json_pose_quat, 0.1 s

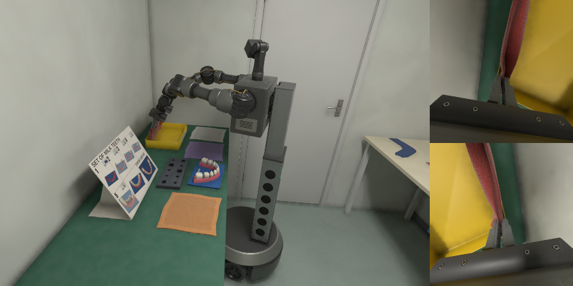R 762 -124 926, 39 11 -91, 88 26 40, 6. L 709 54 926, 38 11 -92, -88 -25 -40, 5. Base. Camera -216 1431 1588, 29 -86 -43, -94 -35 6
{"right": {"position": [0.762, -0.124, 0.926], "rotation": [0.125, 0.586, 0.783, 0.164], "gripper": 0.006}, "left": {"position": [0.709, 0.054, 0.926], "rotation": [0.163, -0.782, 0.589, -0.123], "gripper": 0.005}, "base": [0.000, 0.000, 0.000]}

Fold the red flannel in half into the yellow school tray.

{"right": {"position": [0.763, -0.124, 0.926], "rotation": [0.126, 0.586, 0.783, 0.166], "gripper": 0.004}, "left": {"rotation": [0.166, -0.782, 0.588, -0.124], "gripper": 0.000}}
